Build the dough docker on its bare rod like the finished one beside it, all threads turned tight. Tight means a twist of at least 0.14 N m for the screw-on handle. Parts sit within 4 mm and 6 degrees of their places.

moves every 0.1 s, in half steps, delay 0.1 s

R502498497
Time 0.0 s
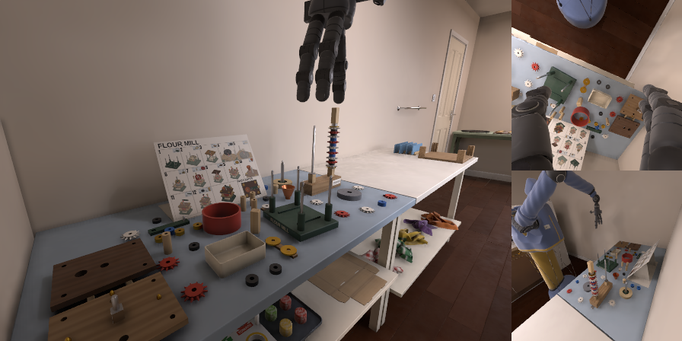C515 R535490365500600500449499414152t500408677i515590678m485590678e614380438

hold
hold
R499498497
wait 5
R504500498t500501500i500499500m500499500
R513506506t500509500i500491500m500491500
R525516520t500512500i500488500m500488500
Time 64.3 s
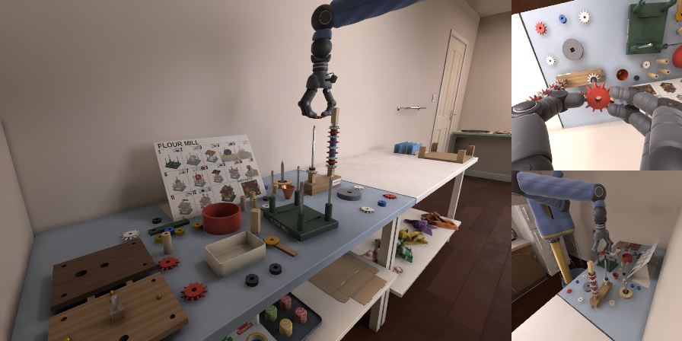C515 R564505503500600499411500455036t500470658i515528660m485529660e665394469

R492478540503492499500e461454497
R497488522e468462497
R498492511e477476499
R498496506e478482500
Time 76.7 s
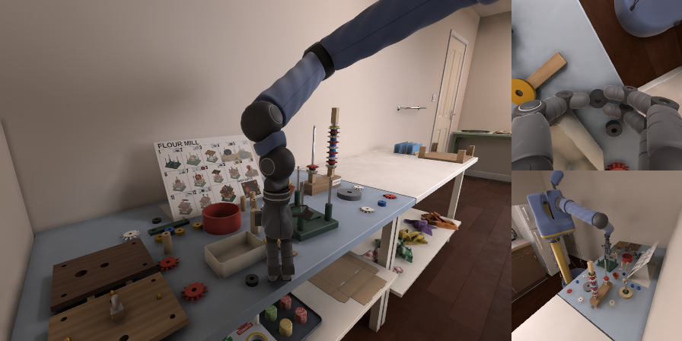C515 R512592373500600500508500400020t500477658i515520660m485520660e555460460

hold
R503496499
R503494499
R501492498
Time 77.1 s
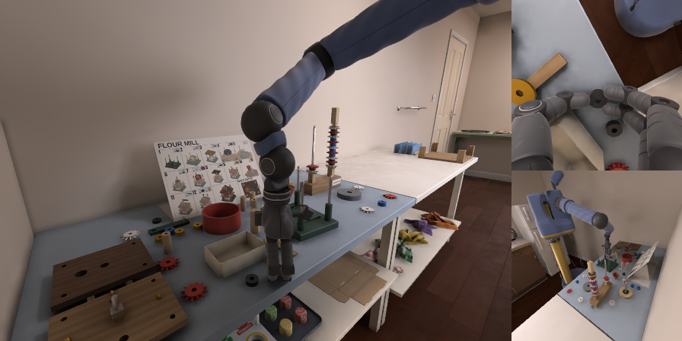C515 R512592373500600500508500400019t500478658i515520660m485519660e555460460

R501486498
R501468498
R501450498
R503436499e508470510
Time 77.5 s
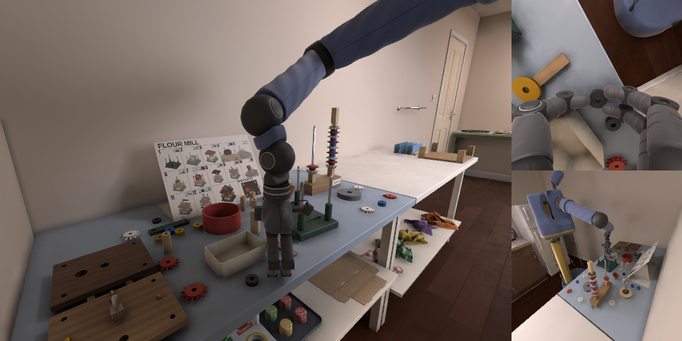C515 R512588373500600500508500400019t500478658i515520660m485519660e555458461

R503430502e509466511
R506426519501504498500
R511426541501510498500
R515420563500514500500
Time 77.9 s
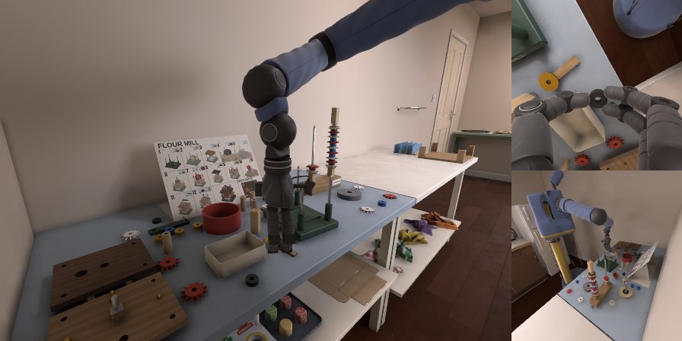C515 R513571377500600500505500400019t500478658i515520660m485519660e561449466

R521416580500516500500
R524414592501520498500
R529418600501524498500
R531424604500528500500
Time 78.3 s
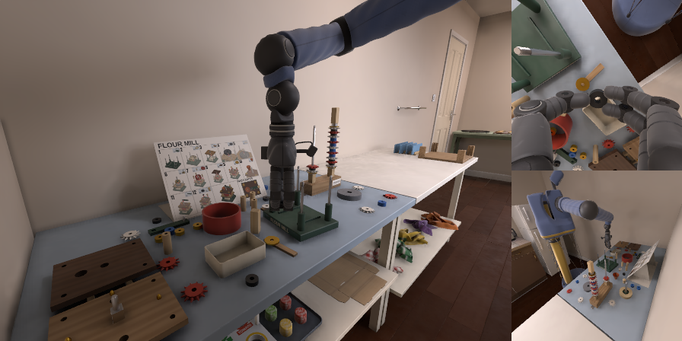C515 R518554396500600500490500400019t500478658i515520660m485519660e581434475

R536428607500528500500
R540432608501530498500e623438521
R544436610501532498500
R546440609500532500500
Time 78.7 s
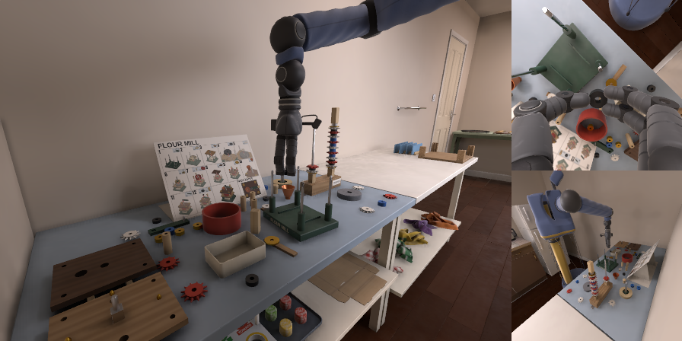C515 R525541417500600500471500404019t500478658i515520660m485519660e601422479

R548442610500532500500e615446499
R550444612501532498500e605456495
R550446612501532498500e599458490
R550448612500532500500e595462485
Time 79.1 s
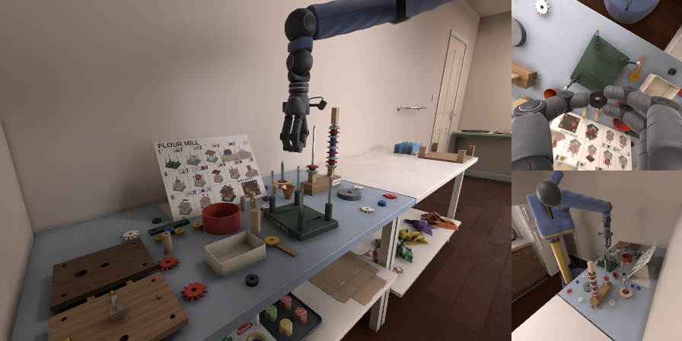C515 R536528444500600499447500415019t500478658i515520660m485519660e632409479

R550448612502532501500e587464482
R550450614503532499500e577470483
R550454614501530498500e565474484
R549456616501528498500e555478484
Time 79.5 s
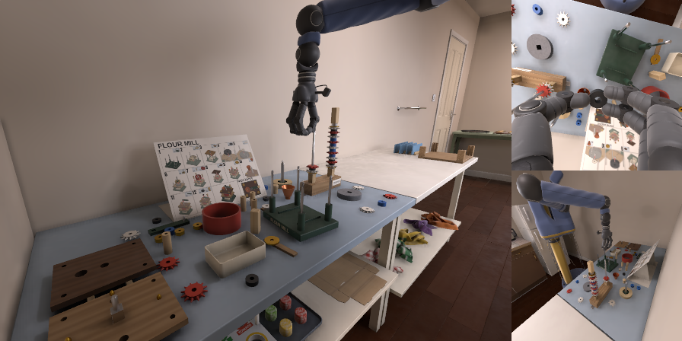C515 R545519465500600499431499428019t500478658i515520660m485519660e646403476

R548458618503526499500e545478484
R547462615503524499500e533480487
R544464613503522499500e524484490
R539470602502518501500e512490493
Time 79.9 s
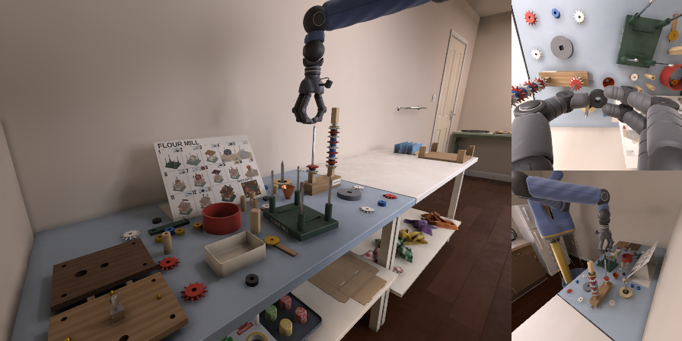C515 R556510494500600499417499444019t500478658i515520660m485519660e659397472

R535476587500514500500
R526484561501508498500e489478498
R514490536503504499500e479460495
R506492519e479462495
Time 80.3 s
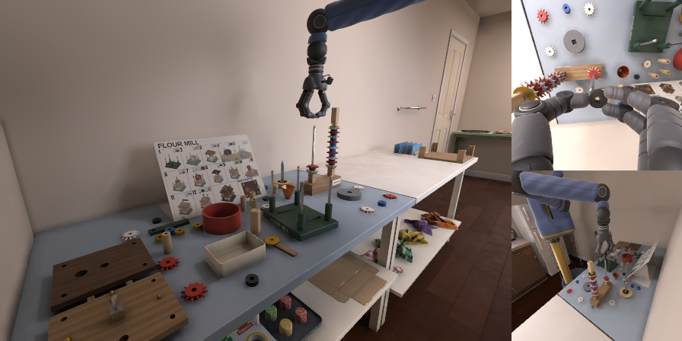C515 R562507508500600499414499450019t500478658i515520660m485519660e660394471

R505494511e481472496
R504496505e481482499
Re481484499
Re484490501
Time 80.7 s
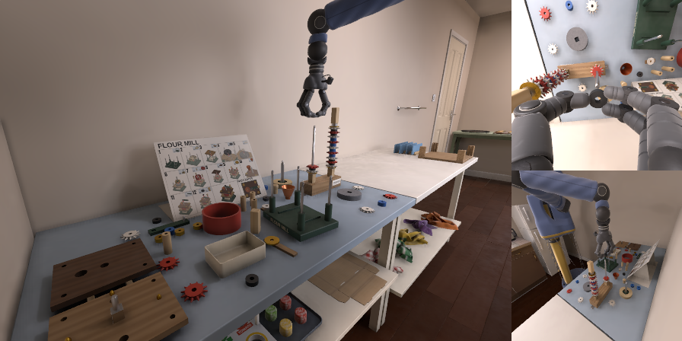C515 R563507511500600500413500450019t500478658i515520660m485519660e658386469

R499498497
hold
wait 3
R498498496
hold
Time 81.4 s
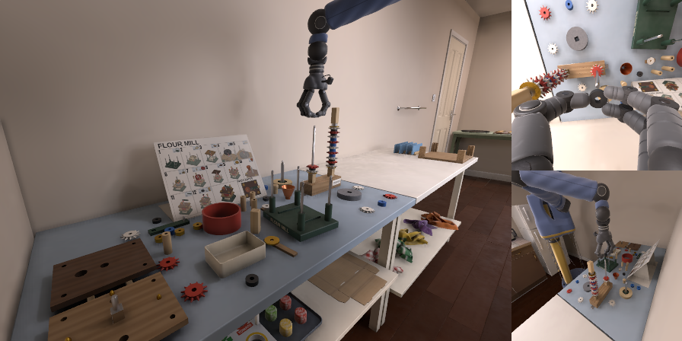C515 R563507511500600500413500450019t500478658i515520660m485519660e658384468

hold
hold
R501510496t500501500
R503524492503500499500
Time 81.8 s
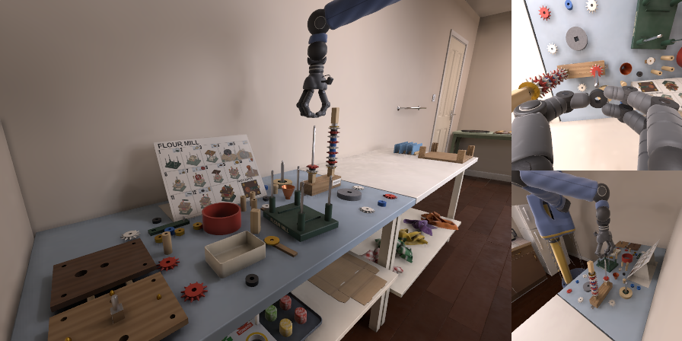C515 R562507510500600500413500450019t500478658i515520660m485519660e658384469

R504532491i500499500
R504532491m500498500
R503528492502500501500
R502524494
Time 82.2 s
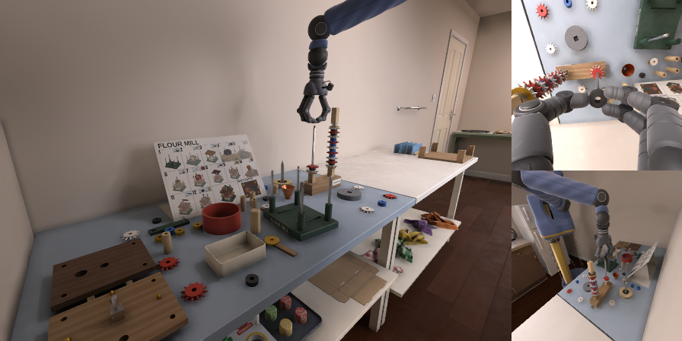C515 R563513509500600501413500450019t500478658i515520660m485519660e657386469

R499520497
R499518497
R499514497m500499499
R499510497502500501500
